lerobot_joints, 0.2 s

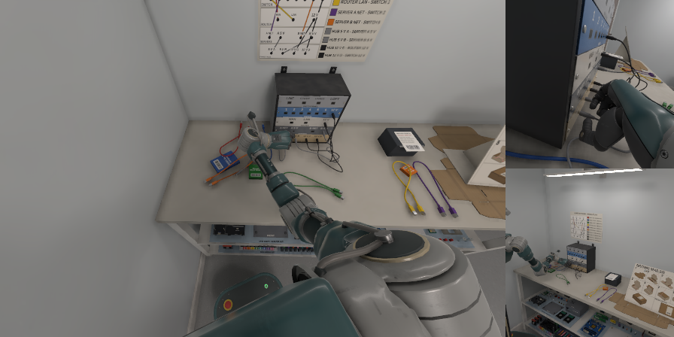R joints 28 10 -11 70 -50 -96 117, 598 -376 38, 33 -47 -82, -36 -86 35, 9, tips 18 29 107, 18 64 108, 7 44 74, -10 40 66, -21 39 59. Torso joints 722. Base. Camera 121 -30 633, 53 -21 -82, -37 -93 0
{"j1.pos": 28.5, "j2.pos": 10.3, "j3.pos": -11.1, "j4.pos": 70.1, "j5.pos": -50.0, "j6.pos": -96.3, "j7.pos": 116.5, "grip.pos": 10, "thumb_x.pos": 17.7, "thumb_y.pos": 29.4, "thumb_z.pos": 106.7, "index_x.pos": 17.6, "index_y.pos": 63.9, "index_z.pos": 107.6, "middle_x.pos": 6.6, "middle_y.pos": 43.7, "middle_z.pos": 73.7, "ring_x.pos": -9.9, "ring_y.pos": 40.0, "ring_z.pos": 66.3, "little_x.pos": -21.4, "little_y.pos": 39.3, "little_z.pos": 59.2, "t1.pos": 722.0, "forward.pos": 0.0, "left.pos": 0.0, "turn_left.pos": 0.0}

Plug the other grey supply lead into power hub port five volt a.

{"j1.pos": 25.7, "j2.pos": 10.1, "j3.pos": -11.3, "j4.pos": 75.6, "j5.pos": -50.8, "j6.pos": -98.8, "j7.pos": 114.9, "grip.pos": 9, "thumb_x.pos": 17.6, "thumb_y.pos": 29.7, "thumb_z.pos": 106.6, "index_x.pos": 17.1, "index_y.pos": 64.5, "index_z.pos": 107.3, "middle_x.pos": 6.6, "middle_y.pos": 43.3, "middle_z.pos": 73.9, "ring_x.pos": -10.0, "ring_y.pos": 40.1, "ring_z.pos": 65.7, "little_x.pos": -21.3, "little_y.pos": 39.4, "little_z.pos": 59.2, "t1.pos": 722.0, "forward.pos": 0.1, "left.pos": 0.0, "turn_left.pos": 0.0}
